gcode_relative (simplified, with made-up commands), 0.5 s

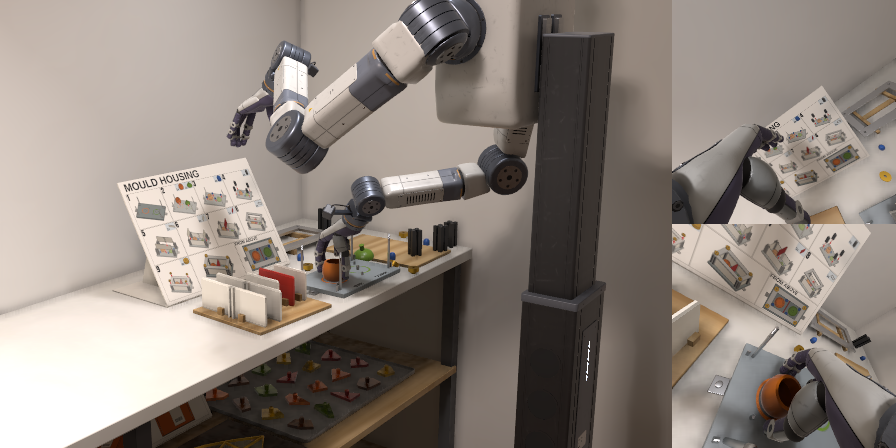R 478 -52 35, -1 2 -100, 97 -26 -2, 69, tips 15 4 124, 24 87 125, 6 87 125, -10 41 58, -22 41 52. L 624 37 341, 0 0 -100, -100 0 0, 96, tips 15 12 123, 21 -106 124, 4 -106 125, -13 -107 122, -28 -104 102. Base. Camera -697 1599 666, 56 -79 -25, -82 -58 0

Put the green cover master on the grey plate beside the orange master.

T1 G91 G1 X-0.1 Y0.0 Z0.9 A0.0 B0.0 C0.0 S67.8
T1 M100 (thumb) 0.4 1.8 0.1
T1 M100 (ring) 0.2 0.1 2.7
T1 M100 (little) -0.6 -0.3 3.4
